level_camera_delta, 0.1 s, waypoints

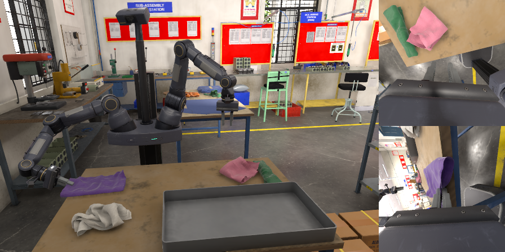R -607 646 1061, 91 41 -5, -41 91 2, 3. L 193 407 1251, 0 100 0, -97 0 26, 30. Base. Camera 665, -1 32 95, 100 3 0

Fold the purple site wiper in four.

R510471502501501501497 L500500500500501500500 B500500500
